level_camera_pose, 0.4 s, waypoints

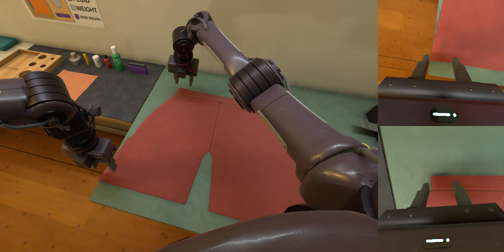R -21 507 629, -1 97 23, 98 5 -18, 49. L -251 503 243, 0 100 0, 99 0 -16, 48. Base. Head -20 52. Camera 569, 0 79 61, 100 0 0
R495627407499597523598505482049 L437626311500600500599500484048 B500500500 E500500

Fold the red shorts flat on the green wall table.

R494635408504599513597500475044 L439635310500600501597500475044
